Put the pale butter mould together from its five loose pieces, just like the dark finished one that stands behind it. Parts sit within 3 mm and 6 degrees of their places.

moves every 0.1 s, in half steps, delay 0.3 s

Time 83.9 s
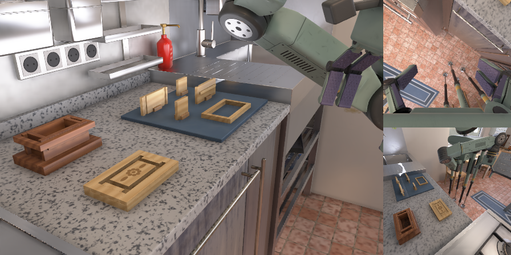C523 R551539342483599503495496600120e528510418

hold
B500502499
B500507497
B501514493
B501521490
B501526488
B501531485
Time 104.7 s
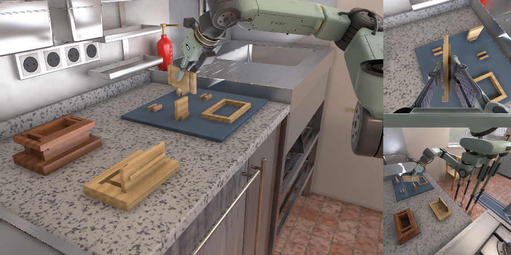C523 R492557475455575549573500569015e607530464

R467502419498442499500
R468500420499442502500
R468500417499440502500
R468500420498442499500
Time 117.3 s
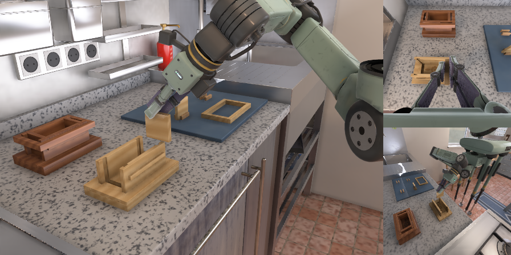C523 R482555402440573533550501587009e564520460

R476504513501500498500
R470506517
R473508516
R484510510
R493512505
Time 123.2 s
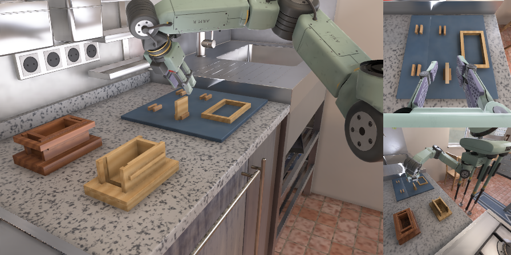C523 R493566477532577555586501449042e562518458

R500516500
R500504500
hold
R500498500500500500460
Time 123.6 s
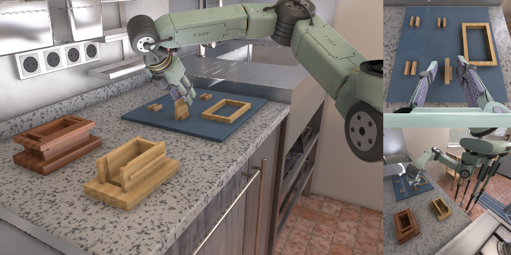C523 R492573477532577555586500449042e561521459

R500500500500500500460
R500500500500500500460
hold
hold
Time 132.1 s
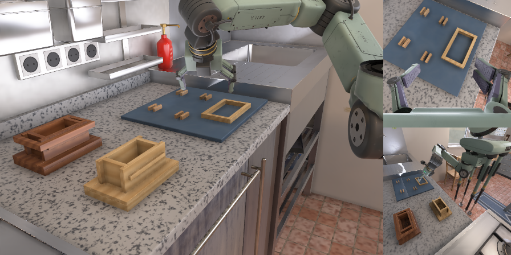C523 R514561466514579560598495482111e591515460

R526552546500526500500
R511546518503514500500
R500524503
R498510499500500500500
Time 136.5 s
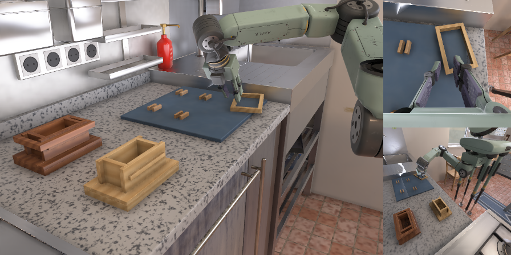C523 R532574490531578554590494457037e603521461

R528500526502486501540
R526500525502486501540
R528502526501486498538
R526502525501486498500
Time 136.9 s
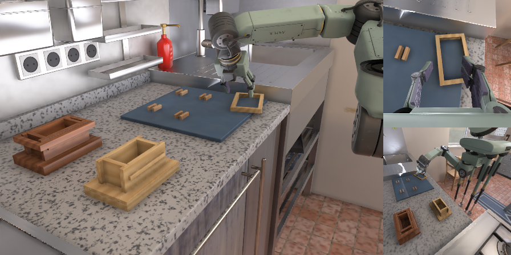C523 R537574496525578557594494466073e612522459

R523502522500490500500
R520502520500494500500
R512502513
R505500504
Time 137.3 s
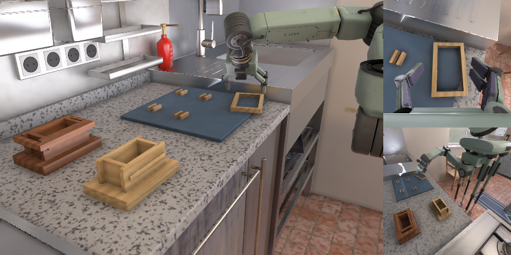C523 R543574501520578559597494476108e621524456

hold
hold
R500512500
R500526500500502500500
R500538497
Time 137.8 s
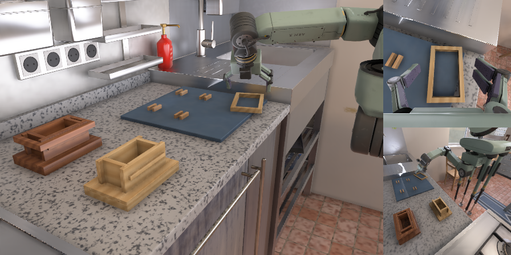C523 R545574503519578560597494477111e623524456

R500542497
R500534500
R500522500
R500512500
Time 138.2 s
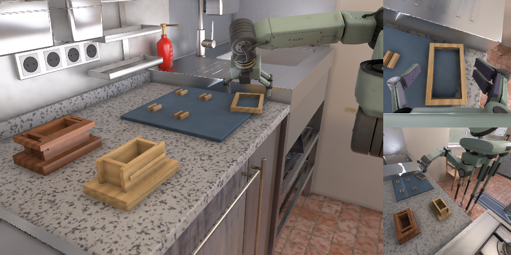C523 R545580503520578560597494476111e623527457

R500504500499500502500
hold
hold
hold
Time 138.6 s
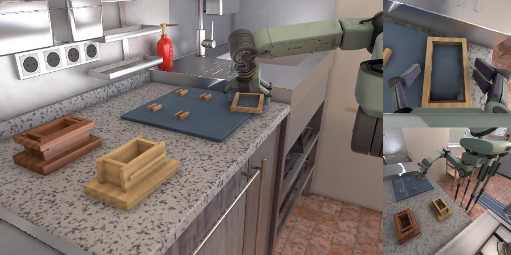C523 R545585503520578560597494476111e623529458

R500500500500500500460
R500500500500500500460
R500500500500500500460
R500500500500500500460
R500500500500500500460
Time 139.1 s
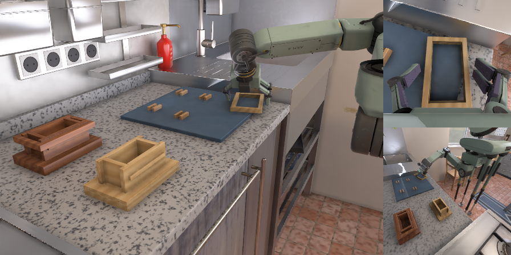C523 R545584503519578559597494476103e623529458

R500500500500500500490
R500500500500500500490
R500500500500500500490
hold
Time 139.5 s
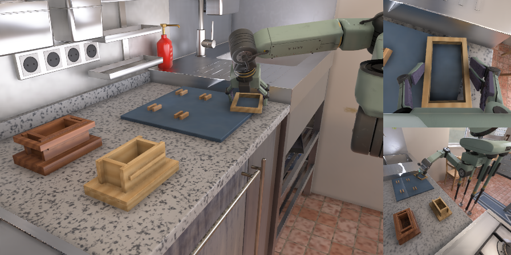C523 R545584503519578559597494476094e623529458

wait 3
R500482500
R498462499500496500500
R492440488500482500500
R481430476500464500500
R468434457500450500500
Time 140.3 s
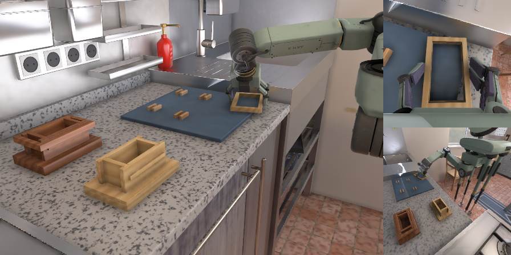C523 R545582503519578559597494476094e623527457

R456450441500444500500
R448468432502444501500
R446482425500442500500
R444490424500442500500
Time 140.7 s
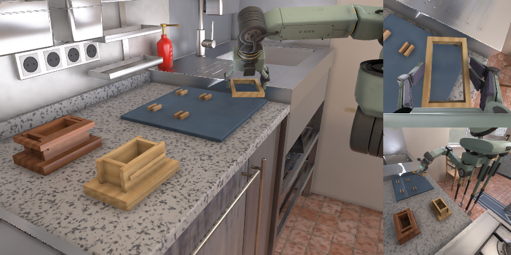C523 R540568496501578562600494506094e630524452

R443494422499442502500
R443498422499440502500
R444502421500442500500
R444502421498442499500
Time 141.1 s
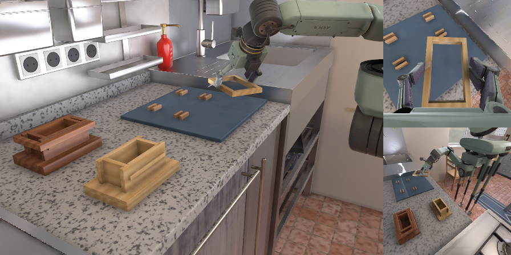C523 R528564479474578558588494548094e633528452

R445502422497442500500
R444500421499442502500
R442500420499440502500
R445502422499442502500
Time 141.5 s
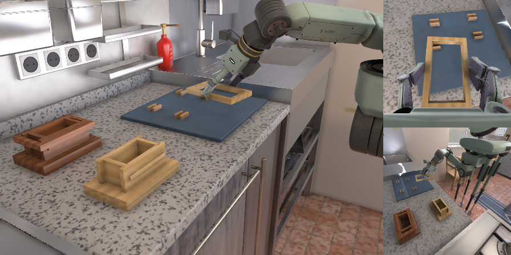C523 R514564460450578538554494584094e631535456

R445500422499442502500
R445500419500442500500
R447500421500444500500
R448500422500442500500
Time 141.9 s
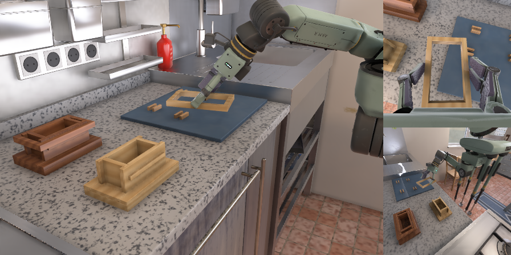C523 R503564444439578516518494598094e622542462

R448500419500440500500
R447500421500442500500
R448500422499444502500
R450502420499444502500
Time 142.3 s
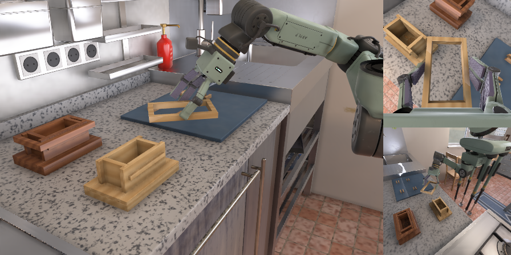C523 R491564427439578488473494596094e605547468

R451504422500444500500
R451506424500446500500
R456508434500452500500
R467512449500468500500
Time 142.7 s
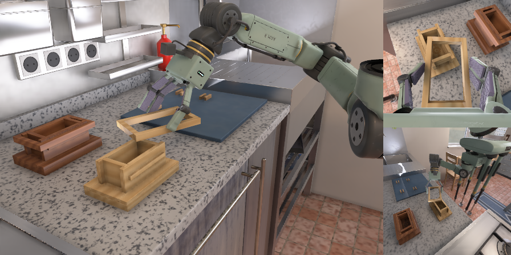C523 R480564409450578463435494576094e582551470

R479516466499484502500
R492512485499494502500
hold
hold
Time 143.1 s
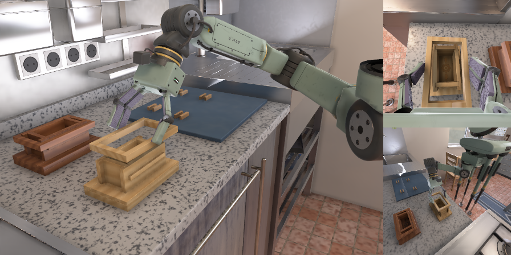C523 R471566396464578449415495553094e565554468

R499504502
R497508500
R498510499
R500510500
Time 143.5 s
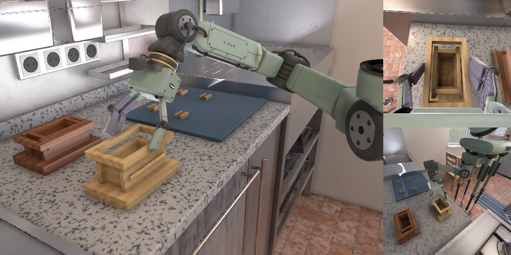C523 R470567395464578448414494551094e565554468

R500508500503502500500
R500508500
R500504500500500500500
hold
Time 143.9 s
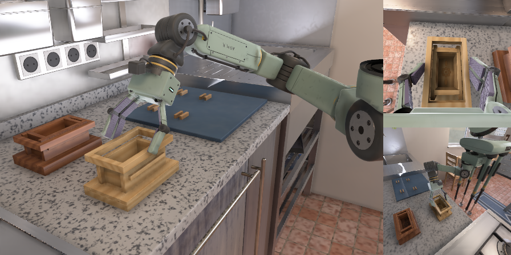C523 R470570395464578449414494551094e565555468

hold
hold
R500508500
R500514500
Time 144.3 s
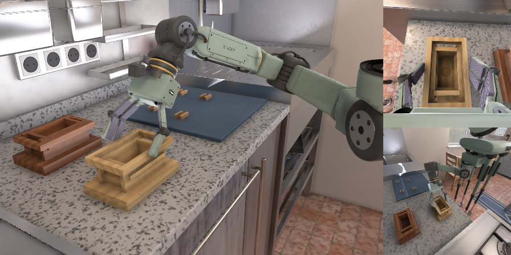C523 R470570395464578449415494552094e565555468

R500516500
R502514501
R502508501
R500502500
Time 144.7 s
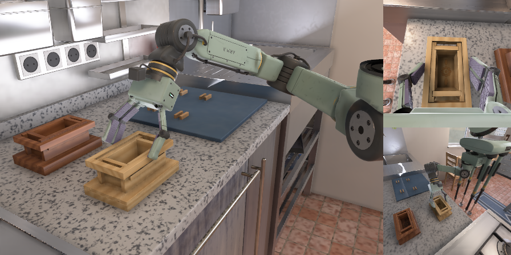C523 R470573395464578449415494552094e566557468

hold
hold
R500500500500500500515
hold
hold
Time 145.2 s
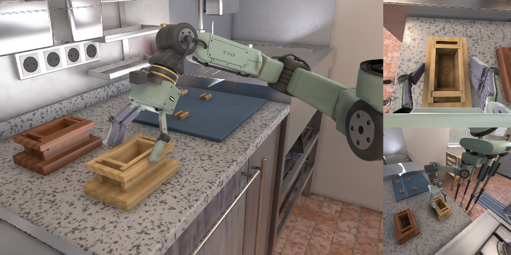C523 R470574395464578449415494552094e566557468

hold
hold
hold
R500490500
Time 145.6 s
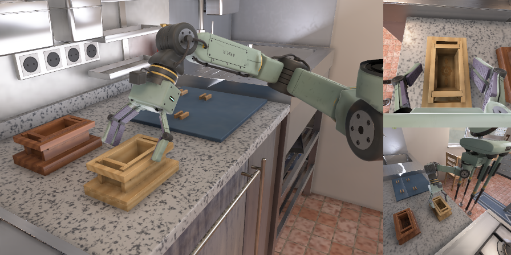C523 R470574395464578449415494552109e566557468

R500472500
R503448500500500500511
R508426499
R522416495
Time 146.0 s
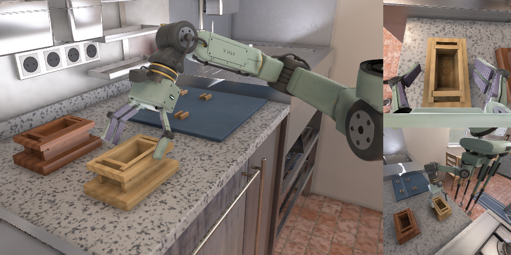C523 R470571395464578449415494552109e566556468

R540422490
R546436489
R539458491
R525478495
